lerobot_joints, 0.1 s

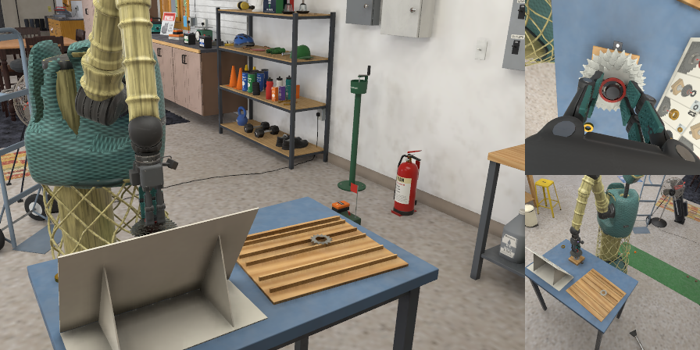R joints 160 17 -50 138 16 -17 79, 339 -559 149, 0 0 -100, 55 -84 0, 40. Torso joints 677. Base. Camera 772 -1744 716, -11 93 -35, 99 12 1
{"j1.pos": 160.2, "j2.pos": 16.9, "j3.pos": -49.7, "j4.pos": 137.7, "j5.pos": 16.5, "j6.pos": -17.4, "j7.pos": 79.4, "grip.pos": 36, "t1.pos": 677.4, "forward.pos": 0.0, "left.pos": 0.0, "turn_left.pos": 0.0}

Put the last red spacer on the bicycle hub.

{"j1.pos": 159.9, "j2.pos": 17.1, "j3.pos": -49.7, "j4.pos": 137.8, "j5.pos": 16.5, "j6.pos": -16.9, "j7.pos": 79.3, "grip.pos": 28, "t1.pos": 677.3, "forward.pos": 0.1, "left.pos": 0.1, "turn_left.pos": 0.0}
